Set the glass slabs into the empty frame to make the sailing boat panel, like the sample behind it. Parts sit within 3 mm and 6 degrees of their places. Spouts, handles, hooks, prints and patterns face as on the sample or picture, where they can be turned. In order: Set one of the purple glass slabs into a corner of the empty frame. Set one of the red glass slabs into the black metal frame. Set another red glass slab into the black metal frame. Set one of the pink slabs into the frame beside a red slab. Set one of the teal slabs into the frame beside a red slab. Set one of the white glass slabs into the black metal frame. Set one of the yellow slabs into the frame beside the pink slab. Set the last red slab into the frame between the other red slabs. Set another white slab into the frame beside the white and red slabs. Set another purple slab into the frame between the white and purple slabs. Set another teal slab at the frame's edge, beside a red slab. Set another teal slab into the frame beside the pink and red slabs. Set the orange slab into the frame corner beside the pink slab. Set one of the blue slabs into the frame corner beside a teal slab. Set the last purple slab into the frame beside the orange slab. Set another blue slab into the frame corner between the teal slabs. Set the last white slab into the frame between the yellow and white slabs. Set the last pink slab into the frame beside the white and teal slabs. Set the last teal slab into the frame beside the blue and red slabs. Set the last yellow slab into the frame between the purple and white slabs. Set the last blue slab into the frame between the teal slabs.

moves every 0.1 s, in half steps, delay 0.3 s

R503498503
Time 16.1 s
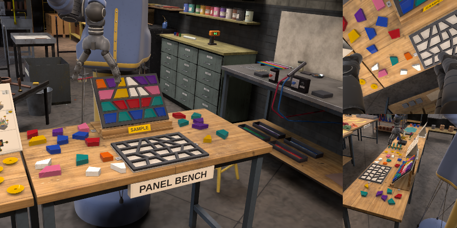C520 R427587606500600501600500495152t500408677i515590678m485590678e338472663

hold
Re504502495
R501500503e503500493
Re504496491
Re503494488
R504498502e503492488
Re504492486
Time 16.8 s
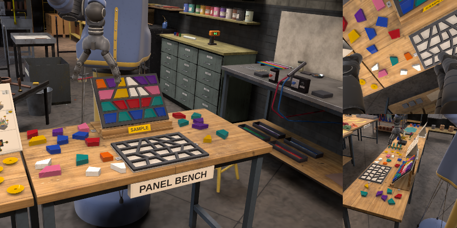C520 R427587606500600501600500495152t500408677i515590678m485590678e338471662

Re504490486
Re503488488
Re503490488
Re503490488
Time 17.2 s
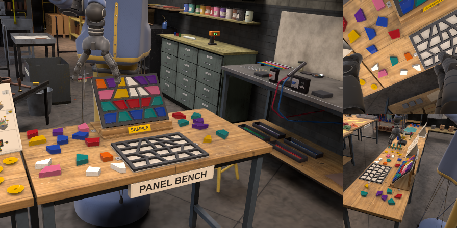C520 R427587606500600501600500495152t500408677i515590678m485590678e338468660

Re504490491
Re504494491
R501496503e503496493
R503494503e502498494
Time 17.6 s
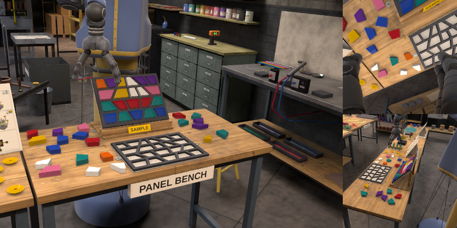C520 R427587606500600501600500495152t500408677i515590678m485590678e338464658

Re502502496
hold
hold
hold
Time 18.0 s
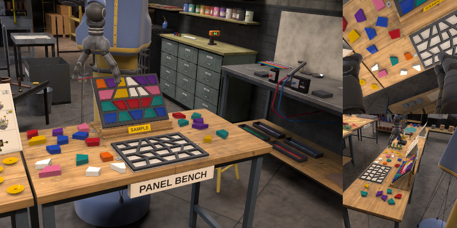C520 R427587606500600501600500495152t500408677i515590678m485590678e338463657

R501496503
R499496502 B500500501
R496498500 B500500502
R491498501500502500500 B500500503
R489498500 B499500504
R485496500500502500500 B499500506
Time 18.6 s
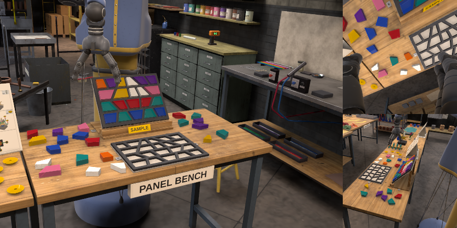C520 R427587606500600501600500496152t500408677i515590678m485590678e338463657

R483496499499504502500 B499501507
R479496498 B499501508
R475498498500504500500 B499500509
R470498499500504500500 B499500510
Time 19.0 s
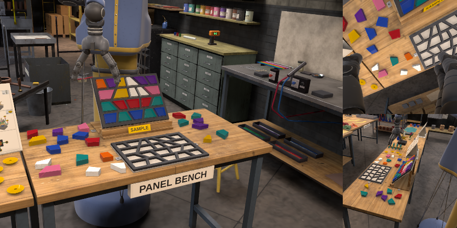C520 R427587606500600501600500495152t500408677i515590678m485590678e338463657

R467498497500504500500 B499501511
R465498496500506500500e475500503 B498501513
R462498497500506500500 B498501514
R460496498499506502500 B498501514
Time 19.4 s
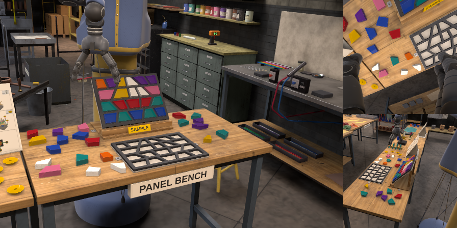C520 R426587606500600501600500495152t500408677i515590678m485590678e336463655

R457496495499506502500 B498501515
R452498495500506500500 B498501517
R450498496500508500500 B498501517
R446498495500508500500e458502507 B498501518
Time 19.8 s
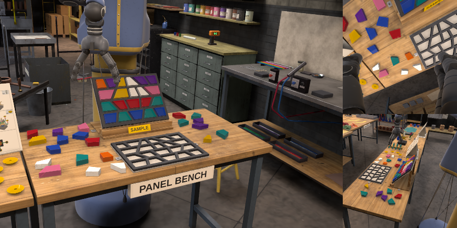C520 R426587606500600500600500495152t500408677i515590678m485590678e336462654

R444498494500508500500e460500507 B498501519
R444496494500508500500 B498501520
R442496493499508502500 B497501520
R438498494499510502500 B497501521
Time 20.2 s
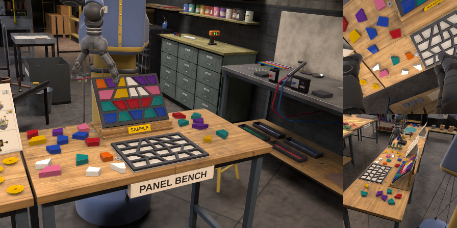C520 R425587606500600500600500495152t500408677i515590678m485590678e334462653

R435498495500510500500 B497501522
R433498494502510501500e449502509 B497501523
R431498493502510501500 B497501523
R433496494499510502500 B498501523
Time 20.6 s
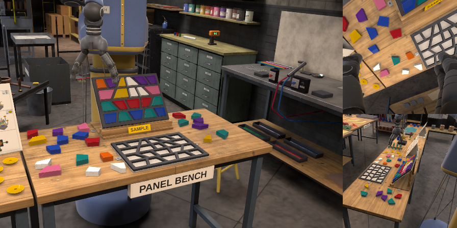C520 R424587606500600500600500494152t500408677i515590678m485590678e332463651

R431496493499510502500 B498501524
R430496492500510500500e443502513 B497501524
R427498494500510500500 B496502525
R426496495499510502500 B497502525
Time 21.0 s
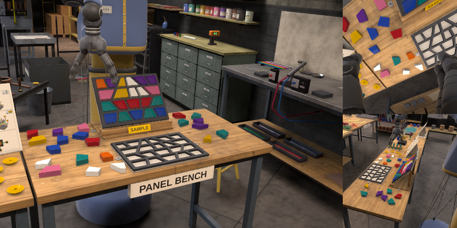C520 R424587606500600501600500494152t500408677i515590678m485590678e332463649

R426496495499510502500 B497501525
R428496492500510500500 B497501525
R425498493500510500500e440506514 B497502525
R427498494500510500500e444502516 B497502525
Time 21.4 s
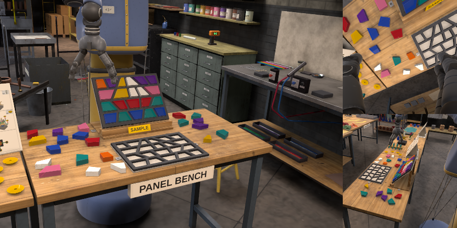C520 R423587606500600500600500493152t500408677i515590678m485590678e330463647

R426496495499512502500 B497501525
R424496495499512502500 B497501526
R422496494500510500500 B497501526
R424498495502510501500e441506517 B497501525
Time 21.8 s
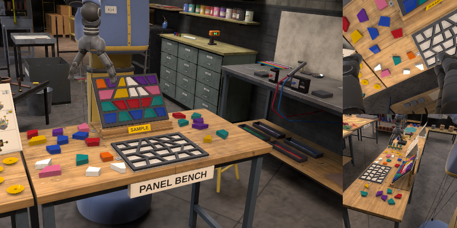C520 R423587606500600500600500493152t500408677i515590678m485590678e329464646

R429498494501510503500 B497501524
R429496494499510502500 B497502524
R429496494499510502500 B497502524
R429496494500510500500 B497501524
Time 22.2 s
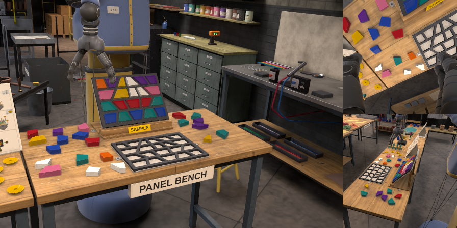C520 R422587606500600501600500493152t500408677i515590678m485590678e328465645

R431498495500510500500e443510517 B497501524
R431498495500510500500 B497501523
R434496497499510502500 B497501522
R436496497499508502500 B497501522
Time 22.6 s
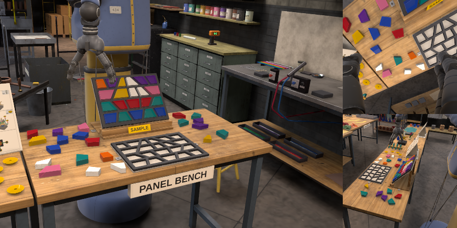C520 R421587606500600501600500492152t500408677i515590678m485590678e326467644

R439496496499508502500 B497501521
R441498497500508500500e452510517 B498501520
R443498496500508500500e454510516 B498501519
R446496495500508500500 B498501519
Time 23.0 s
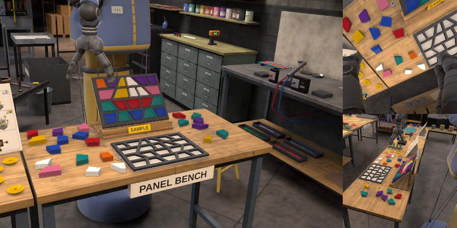C520 R421587606500600500600500493152t500408677i515590678m485590678e324470643

R447496497499508502500 B498501518
R449496498499508502500 B498501517
R453496498499506502500 B498501516
R455496499500506500500 B498501515
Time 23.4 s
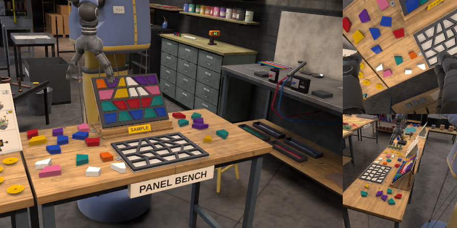C520 R420587606500600500600500492152t500408677i515590678m485590678e323472643

R459496500500506500500 B498501514
R463498500500506500500e472512510 B498501513
R466498499e476506510 B498501512
R470496500499504502500e477510508 B499501510
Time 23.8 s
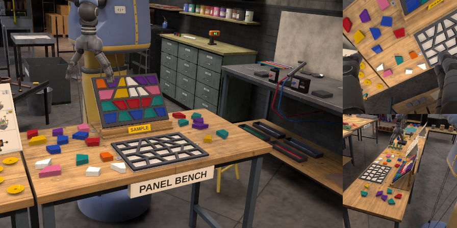C520 R420587606500600500600500492152t500408677i515590678m485590678e322475643

R471496501499504502500e477512508 B499500509
R474498500500504500500 B499500509
R477496499500504500500 B499500508
R482496501 B499501506
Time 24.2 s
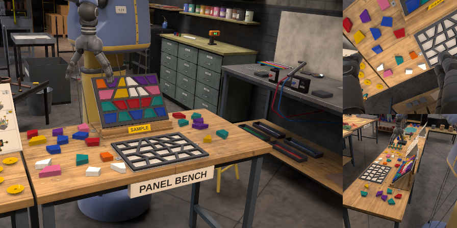C520 R420587606500600500600500492152t500408677i515590678m485590678e322477643

R486496503 B499500505
R490496502500502500500 B500500504
R495496502 B500500503
R497498503
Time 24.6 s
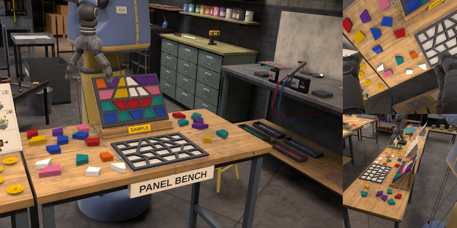C520 R420587606500600501600500492152t500408677i515590678m485590678e321479643

R498496504
hold
hold
hold
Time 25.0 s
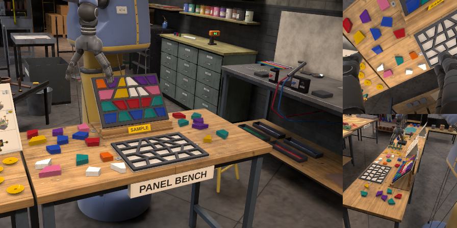C520 R420587606500600501600500492152t500408677i515590678m485590678e321479643

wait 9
R498498504499500497500t500507500i500493500m500493500
R495502507497498497500t500512500i500488500m500488500
R490508509t500511500i500489500m500489500
R486516514501496498500t500509499i500490499m500490499
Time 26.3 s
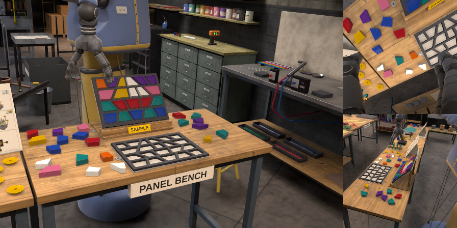C520 R420587606501600500600499492152t500410677i515589678m485589678e321480643

R482524516t500507499i500489499m500489499
R480528518500496500500t500506500i500489500m500489500
R477530519500494500500t500506500i500488500m500488500
R476532521500494500500t500507500i500487500m500487500
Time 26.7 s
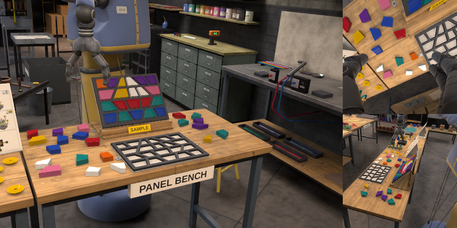C520 R417591608502600500600498494127t500423677i515573678m485573678e317483644

R476532521500494500500t500508500i500488500m500488500
R477532519t500508500i500488500m500488500
R477530519498496499500t500508500i500488500m500488500
R477532519498494499500t500509500i500488495m500488495
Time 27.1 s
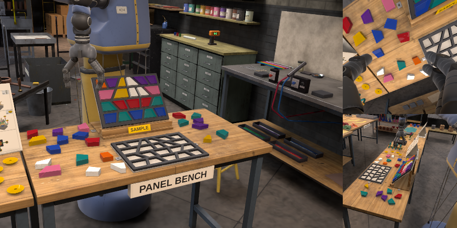C520 R412598611502600500600498499104t500432677i515558678m485558678e312488646

R476532521500494500500t500510500i500488490m500488490
R474532520499496502500t500510500i500487483m500487483
R474532520499496502500t500510500i500493489m500493489e481532509
R477530519500494500500t500511494i500496493m500496493e473536513
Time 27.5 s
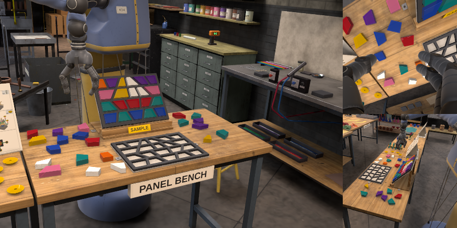C520 R407606614502600500600498502079t500442677i515543674m485543674e307493648

R477532519500494500500t500512488i500498497m500498497e478536512
R477532519500494500500t500512484
R476532521t500509492i500498498m500498498
R477528519500496500500t500504502i500496498m500496498
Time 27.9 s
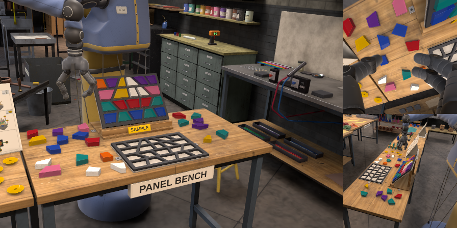C520 R402613618502600500600498506056t500456672i515535661m485535661e303499651

R477530519500494500500t500498503i500501500m500501500
R477532519500494500500t500501495i500501501m500501501
R474532520500496500500t500502496i500499500m500499500
R477530519500496500500t500500496i500501500m500501500
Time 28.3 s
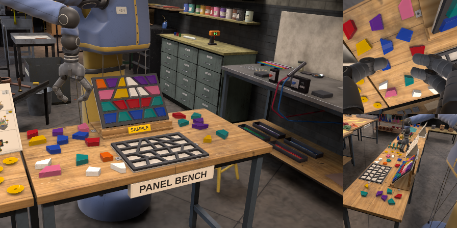C520 R397621621502600500599498510046t500464666i515532659m485532659e298504653

R477532519500494500500t500500498
R477530519498494499500
R474530520498496499500t500501498
R474532520500496500500
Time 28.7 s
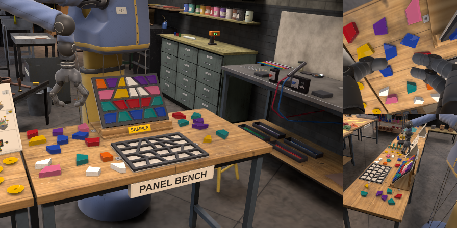C520 R392628625502600501599498514046t500464660i515533660m485533660e295507656

R477532519500494500500
R477532519500494500500
R477532519500494500500
R475532518500496500500
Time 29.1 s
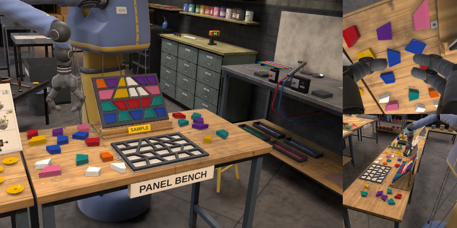C520 R386637629502600500598498518046t500465658i515534660m485534660e291510659

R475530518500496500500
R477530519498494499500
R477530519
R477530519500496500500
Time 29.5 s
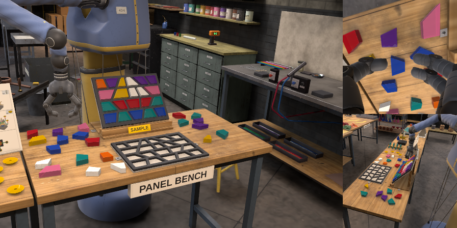C520 R381644632502600501598498522046t500465658i515534660m485534660e288512662

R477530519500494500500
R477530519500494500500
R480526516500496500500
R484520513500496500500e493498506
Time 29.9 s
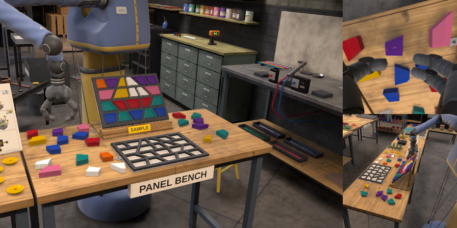C520 R377651635502600501597498525046t500465658i515534660m485534660e285514664

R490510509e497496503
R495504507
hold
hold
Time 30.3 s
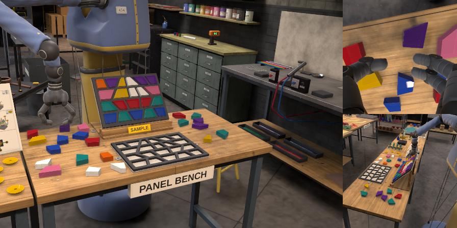C520 R374655637502600501596498528046t500465658i515534660m485534660e284514665

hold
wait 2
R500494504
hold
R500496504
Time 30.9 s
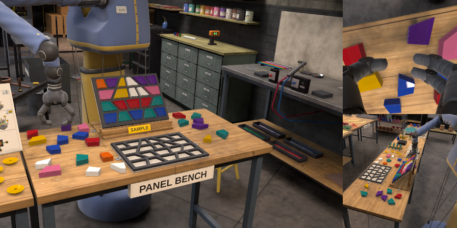C520 R373656637502600501596498528046t500465658i515534660m485534660e284514666

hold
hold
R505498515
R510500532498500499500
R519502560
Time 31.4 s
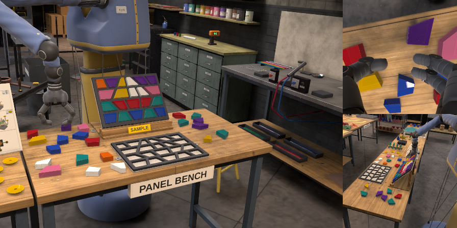C520 R374656638502600501596498528046t500465658i515534660m485534660e284514666

R524502577
R523500566
R517498544
R509496521
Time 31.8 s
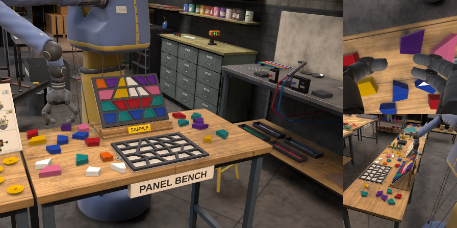C520 R377656648502600500596498528046t500465658i515534660m485534660e285514665

hold
hold
hold
R499506502
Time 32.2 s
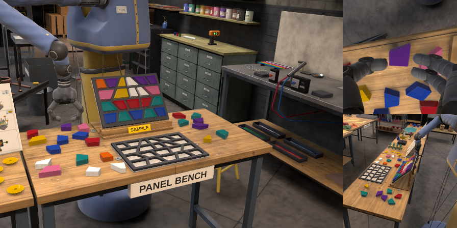C520 R379657654502600500596498528046t500465658i515534660m485534660e286514664

R499514502
R499520502
R500522500
R500516500e504506500
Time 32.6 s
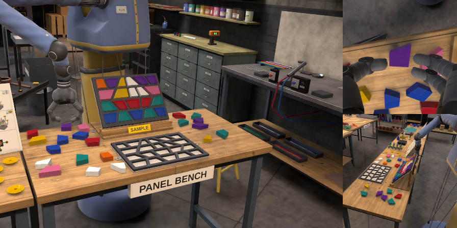C520 R379658654502600500596498528046t500465658i515534660m485534660e287514663

R501510503e501508503
Re498504504
hold
hold
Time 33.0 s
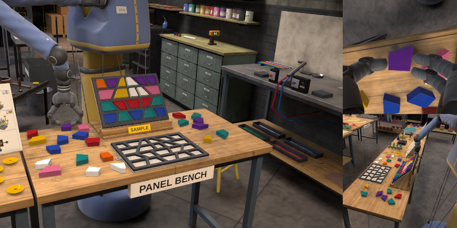C520 R379663653502600500596498528046t500465658i515534660m485534660e288515662

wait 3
Rt500507500i500492500m500492500
Rt500499501i500499500m500499500
Rt500504499i500496499m500496499
Rt500501499i500499500m500499500
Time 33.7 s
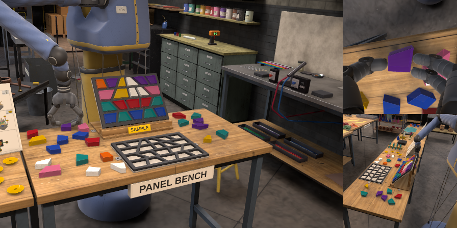C520 R379663653502600500596498528046t500465658i515533660m485533660e288515662

Rt500506498i500496499m500496499
Rt500508497i500494498m500493498
Rt500510496i500492497m500492497
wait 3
R499494502
R499484502
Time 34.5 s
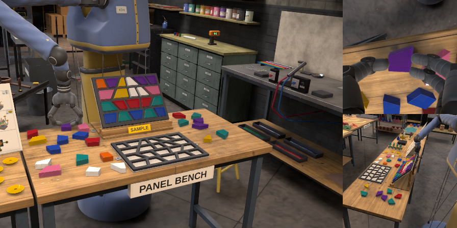C520 R379663653502600500596498528039t500468659i515530660m485530660e288515661

R502472501
R506460496500496500500
R519452480500488500500
R536450454500476500500
R552458431499468502500e539500469
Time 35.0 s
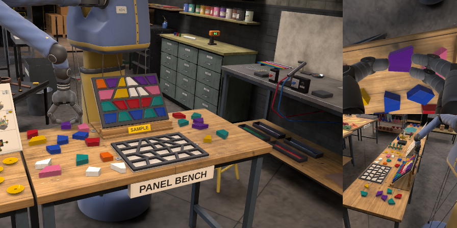C520 R379658653502600500596498529039t500468659i515530660m485530660e286514663

R569470416499462502500
R582482411501460503500
R593488411500460500500
R601494423500460500500
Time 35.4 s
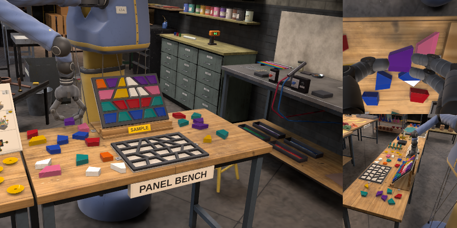C520 R389650639502600500587498549039t500468659i515530660m485530660e294514657

R607494434498460499500
R615494446497460501500
R617496462497460501500
R627496477498460499500e624500452
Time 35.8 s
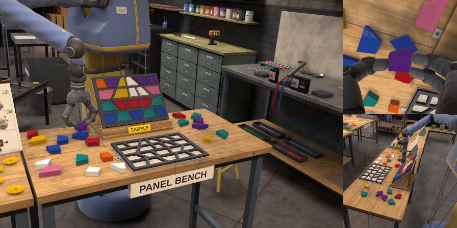C520 R410649621502600502569498573039t500468659i515530660m485530660e315514642

R626496494498460499500
R629494508498460499500
R625498522500460500500
R626494531498460499500e622502477
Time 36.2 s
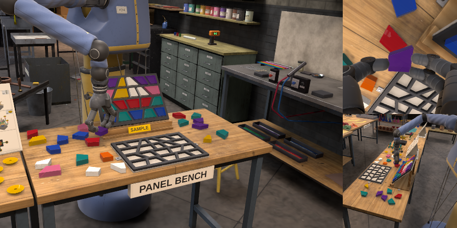C520 R440649614501600502540498591039t500468659i515530660m485530660e341514632

R625494539498460499500e622500483
R623494547498460499500e617502490
R619496552500460500500e619502495
R617498557500460500500e617506501
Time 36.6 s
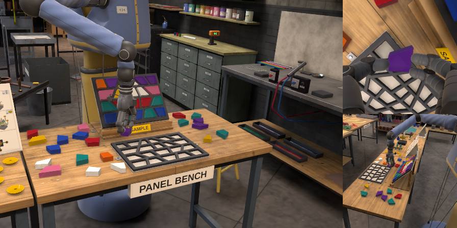C520 R464649619500600501515499599039t500468659i515530660m485530660e368515626

R616496559500460500500e614506506
R613496556499462497500e615502511
R614502560499460497500
R605504554500462500500
